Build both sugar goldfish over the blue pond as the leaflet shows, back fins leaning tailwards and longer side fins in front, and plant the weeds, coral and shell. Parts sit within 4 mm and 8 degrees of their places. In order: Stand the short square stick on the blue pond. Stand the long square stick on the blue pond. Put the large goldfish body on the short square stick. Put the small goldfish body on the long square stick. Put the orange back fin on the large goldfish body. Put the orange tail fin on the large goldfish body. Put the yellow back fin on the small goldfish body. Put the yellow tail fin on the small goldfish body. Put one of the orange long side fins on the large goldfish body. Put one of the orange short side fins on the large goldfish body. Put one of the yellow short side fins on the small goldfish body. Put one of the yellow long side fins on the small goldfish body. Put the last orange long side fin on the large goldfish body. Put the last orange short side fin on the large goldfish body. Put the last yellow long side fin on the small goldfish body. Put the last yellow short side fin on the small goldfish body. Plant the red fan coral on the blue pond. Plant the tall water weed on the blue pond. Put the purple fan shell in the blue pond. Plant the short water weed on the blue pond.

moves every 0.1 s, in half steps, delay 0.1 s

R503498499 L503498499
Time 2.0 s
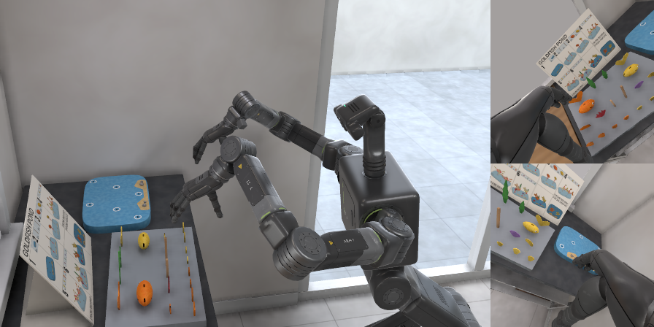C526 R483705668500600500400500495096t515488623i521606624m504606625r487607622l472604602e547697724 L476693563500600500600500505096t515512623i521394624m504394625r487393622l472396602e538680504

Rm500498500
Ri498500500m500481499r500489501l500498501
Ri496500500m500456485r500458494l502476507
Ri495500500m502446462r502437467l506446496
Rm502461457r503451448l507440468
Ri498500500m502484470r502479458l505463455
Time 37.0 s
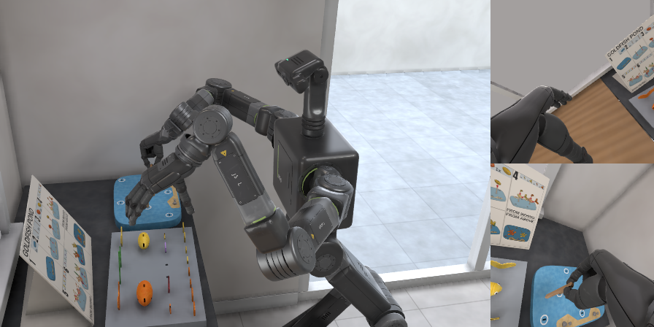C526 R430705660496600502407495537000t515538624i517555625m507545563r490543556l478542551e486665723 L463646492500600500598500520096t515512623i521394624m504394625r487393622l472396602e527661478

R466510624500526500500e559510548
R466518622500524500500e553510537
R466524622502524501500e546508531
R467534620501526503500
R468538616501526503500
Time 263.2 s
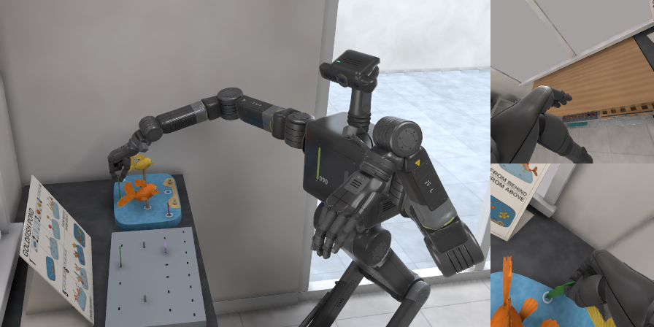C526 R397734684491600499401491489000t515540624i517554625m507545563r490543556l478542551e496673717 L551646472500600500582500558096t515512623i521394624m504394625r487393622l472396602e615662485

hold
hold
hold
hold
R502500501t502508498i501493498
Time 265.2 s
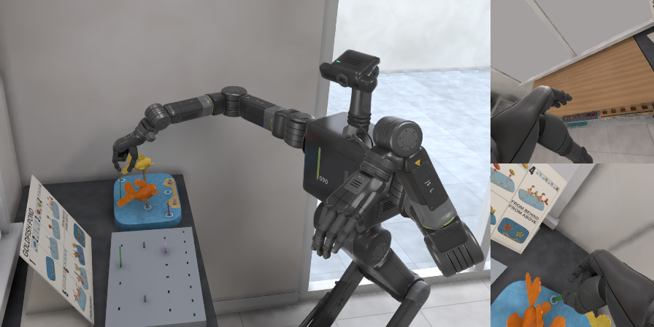C526 R408716667490599504401490489009t515530624i516564625m507544572r490541566l478539559e498671719 L551646472500600500582500558096t515512623i521394624m504394625r487393622l472396602e615662485

R569488399509500499500
R568492397509500499500
R569500399509502499500m500500501
R570510397510500501500
R568526401510500501500
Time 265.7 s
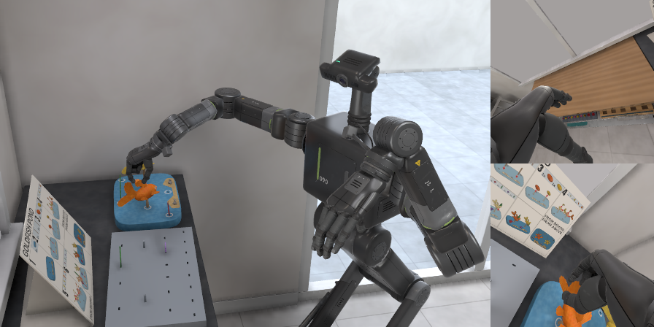C526 R425716643489599511401491489009t515530624i516564625m506544574r490541566l478539559e491671711 L551646472500600500582500558096t515512623i521394624m504394625r487393622l472396602e615662485

R564540406510500501500e449474434
R560558413509502499500e451472428
R555566420508502501500e451482415
R553582425509502499500
R550586429510500501500
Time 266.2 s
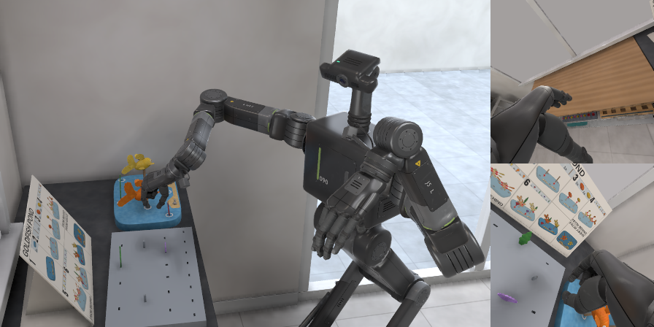C526 R439730622489597519401491489009t515530624i516564625m506544574r490541566l478539559e479668693 L552646472500600500582500558096t515512623i521394624m504394625r487393622l472396602e615662485

R543584439508500501500
R537578447506500500500
R526564467
R514548484502500501500
R505526498
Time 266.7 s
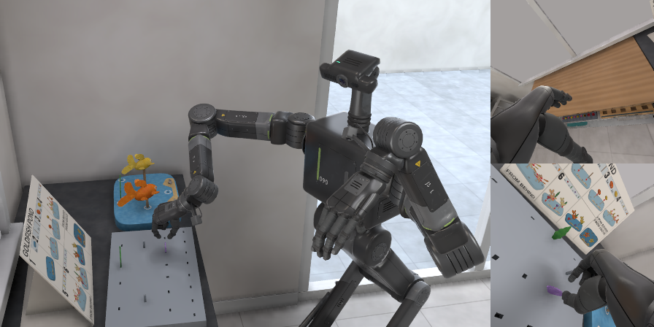C526 R446747612488596524401491489009t515530624i516564625m506544574r490541566l478539559e474676678 L551647472500600500582500558096t515512623i521394624m504394625r487393622l472396602e615662485

hold
hold
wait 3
R501498504
hold
R501500504
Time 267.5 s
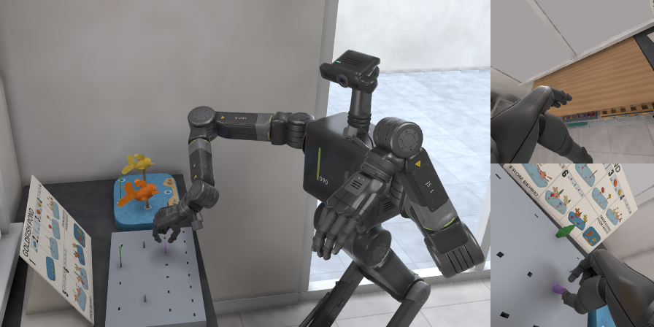C526 R446749612488596524401491489009t515530624i516564625m506544574r490541566l478539559e473677677 L551646472500600500582500558096t515512623i521394624m504394625r487393622l472396602e615662485

hold
hold
hold
R501512504502500501500t500503500i500498500
R501526504501502503500t500505500i500495500e498506493
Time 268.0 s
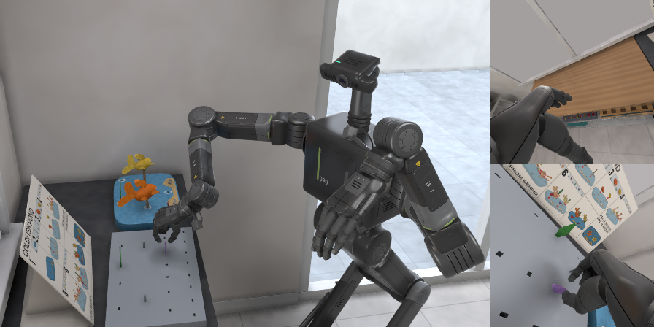C526 R446749612488596524401491489009t515530624i516564625m506544574r490541566l478539559e474677678 L551646472500600500582500558096t515512623i521394624m504394625r487393622l472396602e615662485

R502532507
R501526504t500504500i501495500
Rt500504500i501495500
R501506503t500504500i501495500
Rt500504500i500495500
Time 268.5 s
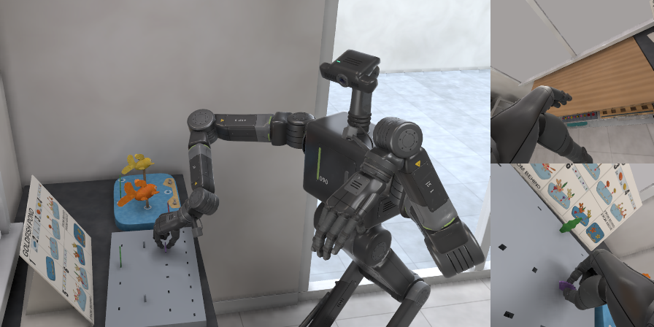C526 R446755613488596525401490490000t515537624i516556626m506544574r490541566l478539559e473679676 L551646472500600500582500558096t515512623i521394624m504394625r487393622l472396602e615662485

Rt500504500i500495500
R501494503t500502499i500497499
R501490503t500506498i501493497m500500498r500500499l501500499
R499478502t501511495i502490495m500500497r500500497l501500497
R501466503t502514495m500500497
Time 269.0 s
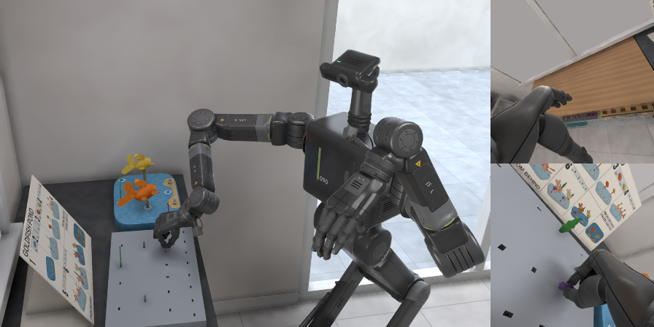C526 R446753613488596525401490490000t515538625i517552626m506544572r490541565l479539558e473678677 L551646472500600500582500558096t515512623i521394624m504394625r487393622l472396602e615662485

R499452515t502516495i502489496m500500497r500500497l501500497
R500442532500498500500t501513496m500500497r500500497
R497434558i502486495m500500497l500500498e521464569
R495428576m500500497r500500497l500500498
R493428593
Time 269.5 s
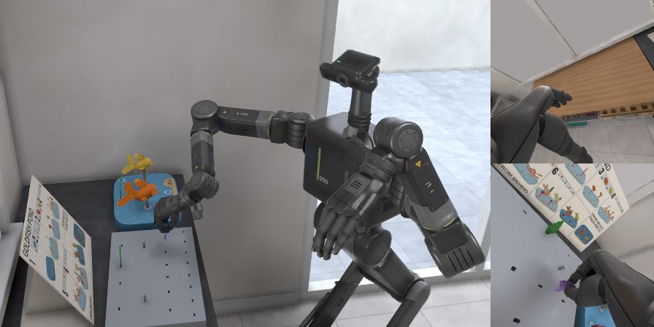C526 R446742620487596525401490489000t515540624i516553626m506544568r490540561l479540554e475674684 L551646472500600500582500558096t515512623i521394624m504394625r487393622l472396602e615662485

R493432599m500500497r500501497l500501498
R490438607500498500500
R490448609t502512496m500500497r500501498
R490462613m500501498l500501499
R491472618
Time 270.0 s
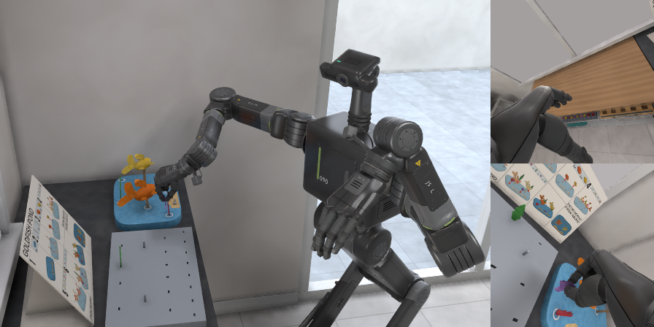C526 R443727647487596524401490488000t515540624i516553626m506544564r490541557l479541552e494671714 L552646472500600500582500558096t515512623i521394624m504394625r487393622l472396602e615662486

R490486619500498500500m500501499r499501499l500501499
R491498618
R491510618e596522559
R489518617e594524547
R490530615e587522541
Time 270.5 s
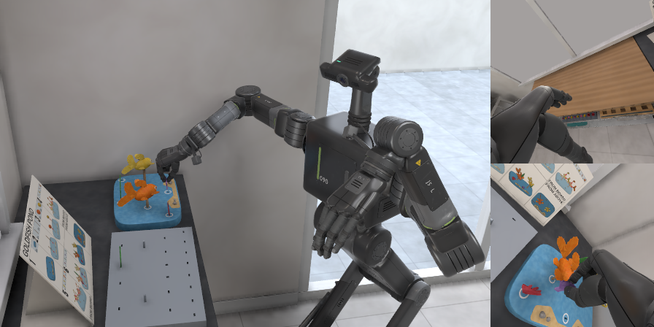C526 R441727675487596524401490487000t515540624i516553626m506545563r490542556l478542551e517675731 L552646472500600500582500558096t515512623i521394624m504394625r487393622l472396602e615662485

R489538611500498500500e576512531
R490548609e566508523
R490550600e554506517
R494554585e536502512
R494556566e521500507
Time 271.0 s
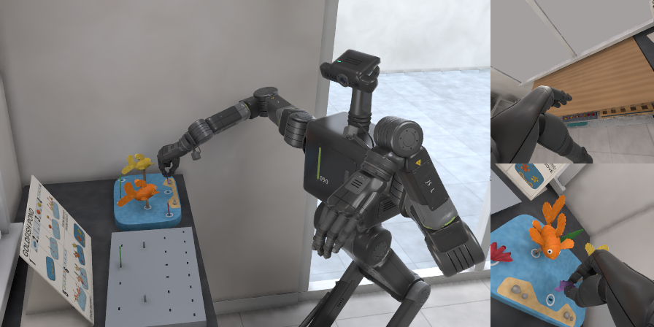C526 R438736698487596524401490486000t515540624i516553626m506545563r490542556l478542551e530677736 L552646473500600500582500558096t515512623i521394624m504394625r487393622l472396602e615662485

R496550537500498500500e506502502
R497540514e496506499 Le499502497
R500522500
hold
R501500498
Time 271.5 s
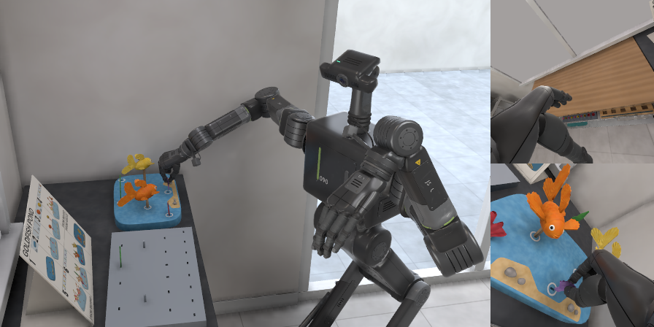C526 R438746705487596524402490485000t515540624i516553626m506545563r490542556l478542551e532678737 L552646473500600500582500558096t515512623i521394624m504394625r487393622l472396602e615662485

hold
hold
hold
R499498497
R498498495
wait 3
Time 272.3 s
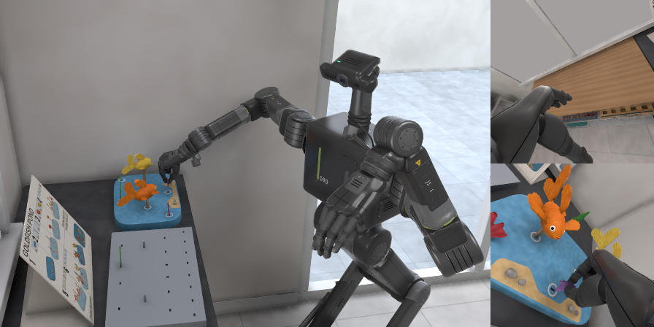C526 R438746705487596524402490485000t515540624i516553626m506545563r490542556l478542551e531678737 L552646472500600500582500558096t515512623i521394624m504394625r487393622l472396602e615662485

R501500498502500501500
R501504498504502506500
R501508496504502512500
R501508496
R501506498
R499506497
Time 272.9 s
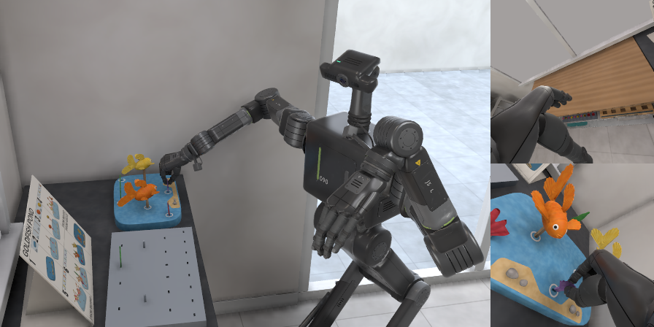C526 R438748704482595526402485486000t515540624i516553626m506545563r490542556l478542551e532679737 L552646472500600500582500558096t515512623i521394624m504394625r487393622l472396602e615662485

R501508498
R501510498
R500510500
R498512499
R501512498
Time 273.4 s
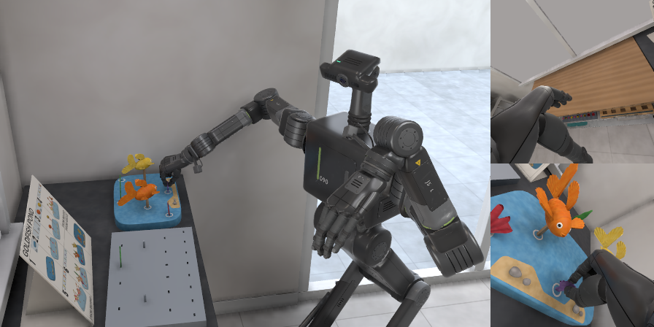C526 R437751704482595526402485486000t515540624i516553626m506545563r490542556l478542551e531680737 L552646472500600500582500558096t515512623i521394624m504394625r487393622l472396602e615662485

R501512498
R501510498
hold
hold
hold
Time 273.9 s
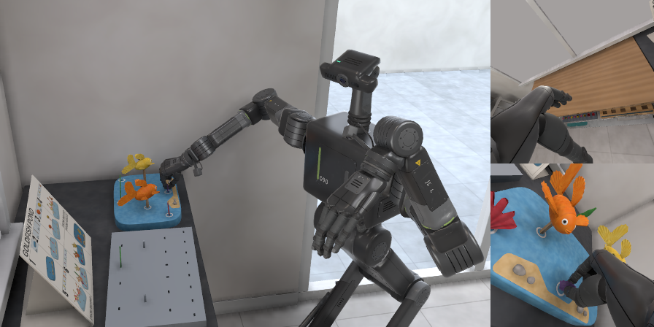C526 R438753704482595526402485486000t515540624i516553626m506545563r490542556l478542551e530680736 L552646472500600500582500558096t515512623i521394624m504394625r487393622l472396602e615662485

hold
R500500500t502509497i502490496
Rt501503499i501497499
Rt500499500i500501500
R501500498
Rt500498500i499501500
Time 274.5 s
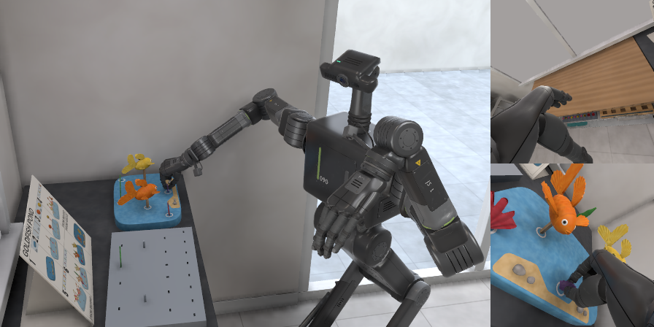C526 R438753704482595526402485486000t515539624i517554626m506545563r490542556l478542551e530680736 L552646472500600500582500558096t515512623i521394624m504394625r487393622l472396602e615662485

R499498497t500498500i499502500
R499482496t500494500i499507500m500500502r500499501l500499501
R499462491t500492500i499509499m500501504r500497503
R497442472t500494500m500499505r500499506l501498505
R491430448500502500500m500498507r500500505l501499503
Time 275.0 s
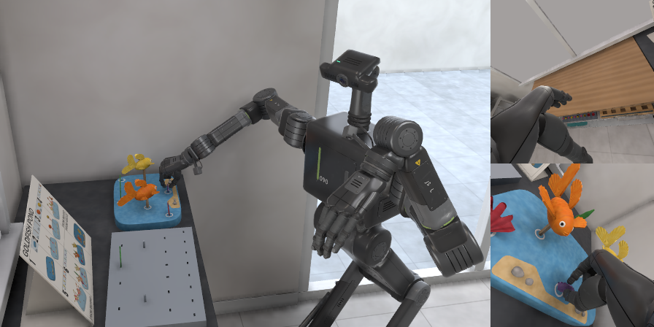C526 R438749703482595526402485486007t515531624i515562625m507546566r490540558l478541552e531679737 L552646473500600500582500558096t515512623i521394624m504394625r487393622l472396602e615662485

R485420423i500501500r500500503l501499506e463496489
R482418413m500499504r500500502e447498482
R478416405501500498500r500500502
R479422402m500500502r500500502
R479428397r500500502l500500501
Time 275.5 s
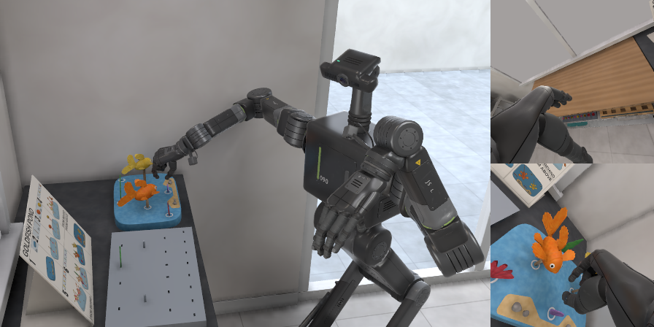C526 R434732687482595526402485487009t515530624i515564625m507543572r490540564l479539559e522678734 L552646472500600500582500558096t515512623i521394624m504394625r487393622l472396602e615662485

R477436390499502497500r500500502
R476448388
R475460383
R474474381
R475486377501500498500
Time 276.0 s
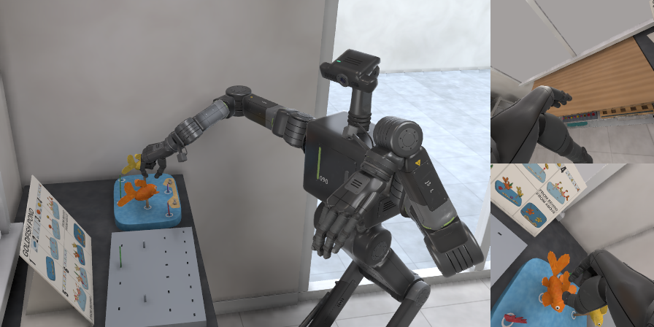C526 R429718662484595526402487488009t515530624i515564625m507543574r490540566l478539560e501671721 L552646472500600500582500558096t515512623i521394624m504394625r487393622l472396602e615662485

R473496376e417466399 Le501500498
R475502377498502499500e425470398
R474512379498502499500e432478390
R476522381e442488387
R476528381
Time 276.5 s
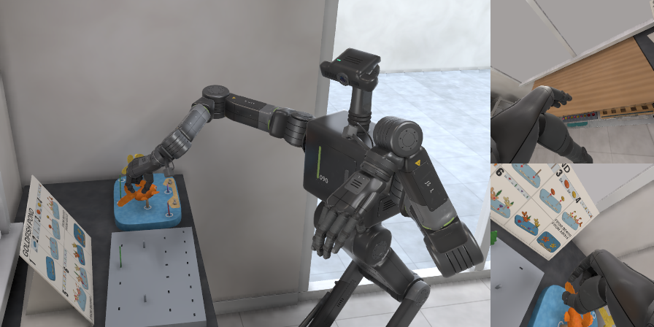C526 R422719630486596526401489489009t515530624i515564625m507543574r490540566l478539560e479664692 L551646472500600500582500558096t515512623i521394624m504394625r487393622l472396602e615662485

R477534384498500499500
R477544388
R478550393
R478552399498500499500
R480550411e492524396
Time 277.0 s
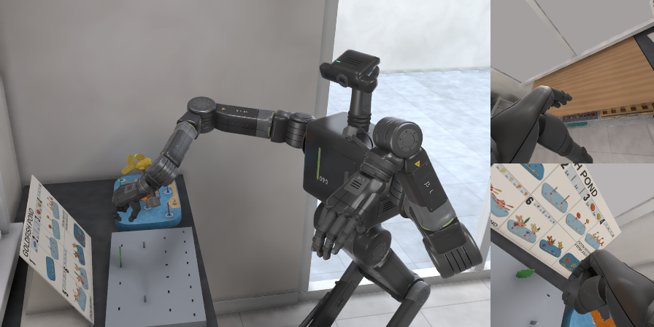C526 R417728605487596525401490489009t515530624i515564625m507543574r490540566l478539560e472667669 L551646472500600500582500558096t515512623i521394624m504394625r487393622l472396602e615662485

R487546440
R493538472
R498524495
hold
hold
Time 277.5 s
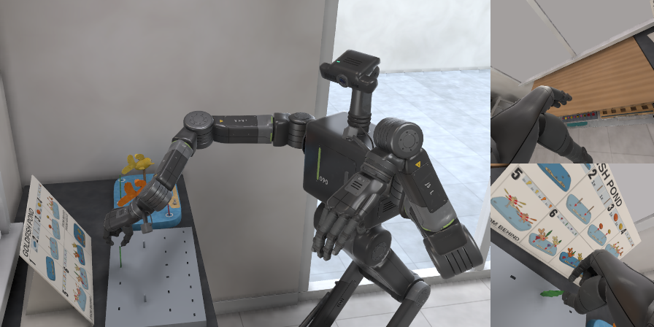C526 R414738591488596525401490489009t515530624i515564625m507543574r490540566l478539560e471672654 L552646472500600500582500558096t515512623i521394624m504394625r487393622l472396602e615662485

R501496503500500500500
hold
R502506505t500505500i500496500
R508524507499500504500
R509538511498500506500t500505500i500496500
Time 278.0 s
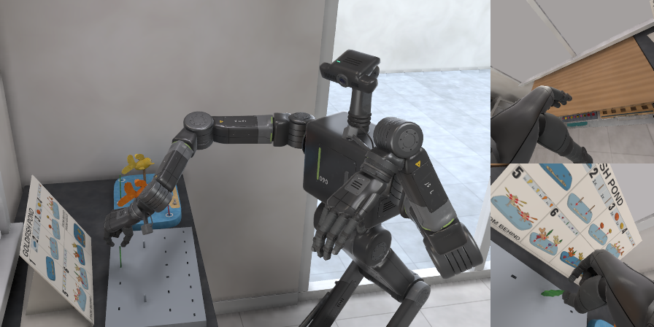C526 R414739591487596525401490489006t515532624i515562625m507543574r490540566l478539560e471672654 L552646472500600500582500558096t515512623i521394624m504394625r487393622l472396602e615662485

R507540511t500505500i500496500
R502528507t500505500i500496500
Rt500505500i500495500
Rt500505500i500495500
Rt500504500i500495500
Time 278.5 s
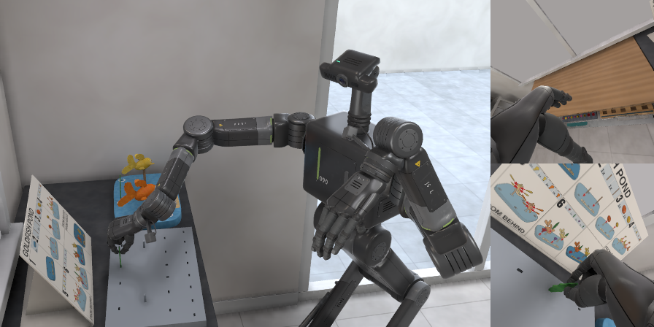C526 R415746593485596524401487490000t515539625i516556626m507543574r490540566l478539560e471676655 L551646472500600500582500558096t515512623i521394624m504394625r487393622l472396602e615662485

Rt501504498i501496498
Rt501509496i501492496m500500498r500500498l500500498
Rt502513495i502489495m500500497r500500497l501500497
R501494503t501512496m500500497r500500497
R501484503t501511496m500500497r500500497l501501497
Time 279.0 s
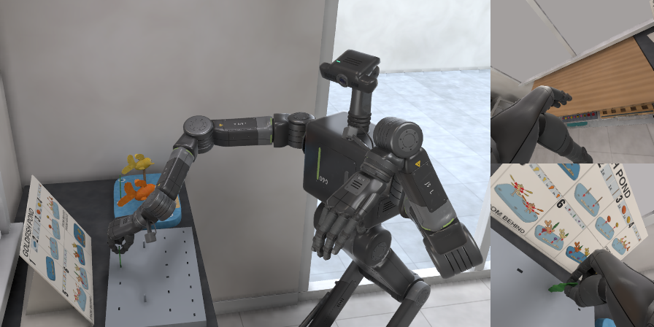C526 R415746593485596524401487490000t515541624i516555625m507543571r490540564l479539557e471676655 L551646472500600500582500558096t515512623i521394624m504394625r487393622l472396602e615662485

R501468503m500500497r500500497
R500454511m500500497r500500497l500500498
R498442525m500500497r500500497l500500498e499466527
R492430546
R489420568m500500497r500501497l500501498
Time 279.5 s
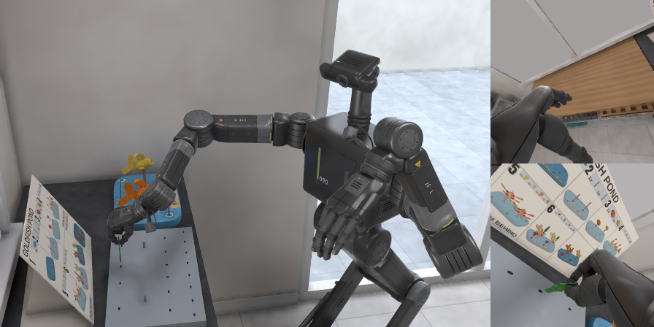C526 R414737595485596524401487489000t515541624i516555625m507544567r490540559l479540554e471672658 L552647472500600500582500558096t515512623i521394624m504394625r487393622l472396602e615662485

R486412582501500498500
R484410590
R483410591501498498500m500501498r500501499l500501499
R485412592e525468581
R484414594e526474577
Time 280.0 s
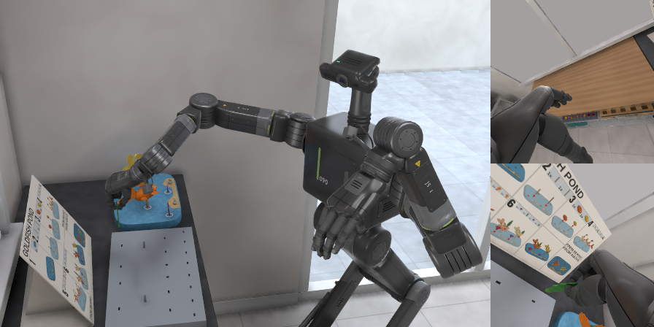C526 R411717615486596524401488489000t515541624i516555625m507544564r490541557l478541552e473664676 L551646472500600500582500558096t515512623i521394624m504394625r487393622l472396602e615662485

R483422598r500501499l500500499e529478574
R482436608501500498500
R480448614
R479458620
R479472620500498500500
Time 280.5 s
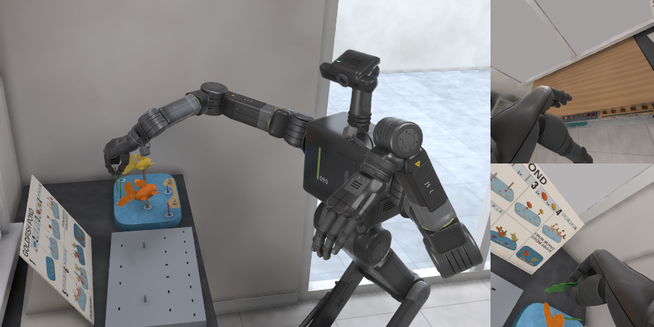C526 R406701639486596524401489488000t515541624i516555625m507545563r490542556l478542551e481660695 L551646472500600500582500558096t515512623i521394624m504394625r487393622l472396602e615662485

R480484624
R478492624
R480500624501500498500
R479506622
R478514624
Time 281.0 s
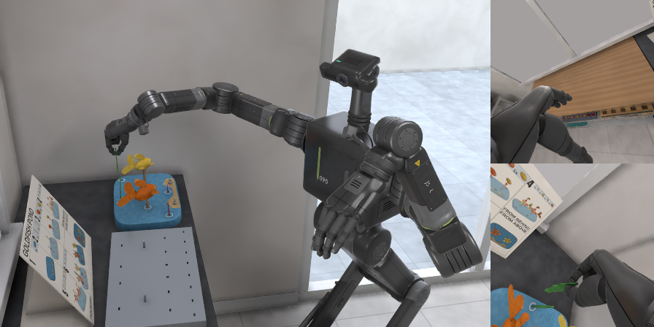C526 R400699671487596524401490487000t515541624i516555625m507545563r490542556l478542551e491666712 L551646472500600500582500558096t515512623i521394624m504394625r487393622l472396602e615662485

R479524620
R480532618500498500500
R481542614
R482550612
R482558608
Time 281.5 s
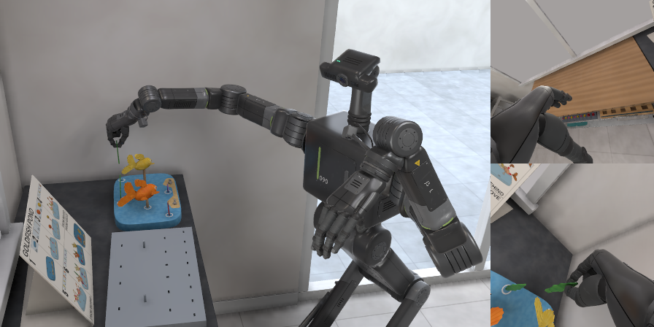C526 R395708699487596524401490486000t515541624i516555625m507545563r490542556l478542551e498670719 L551646472500600500582500558096t515512623i521394624m504394625r487393622l472396602e615662485

R483562604
R482566600
R486568590500498500500
R487568574
R492566552
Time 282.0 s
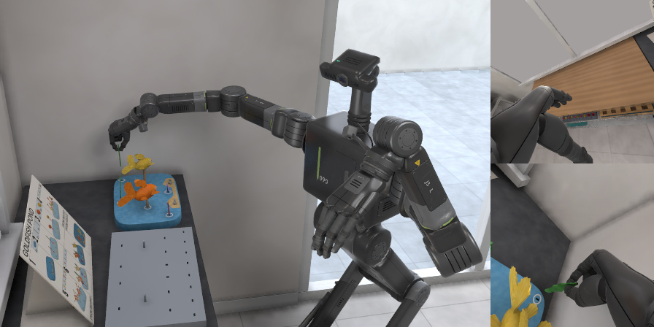C526 R391724722488596523401491485000t515541624i516555625m507545563r490542556l478542551e498672718 L551646473500600500582500558096t515512623i521394624m504394625r487393622l472396602e615662485

R495560528
R500554511e489502490
R500546500
R503532499
hold
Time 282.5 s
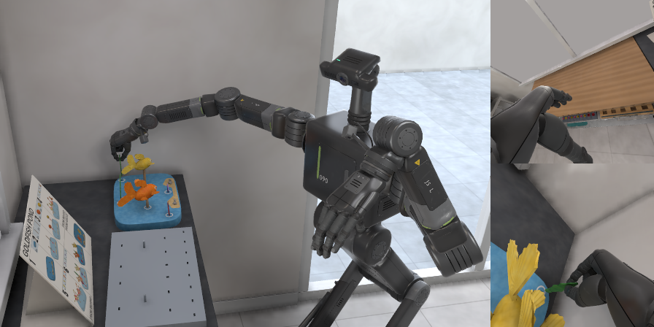C526 R390736726487596524402491485000t515541624i516555625m507545563r490542556l478542551e495672716 L551646472500600500582500558096t515512623i521394624m504394625r487393622l472396602e615662485

hold
R501496498
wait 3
Rt502510497r499501500
R503496499
R505496498
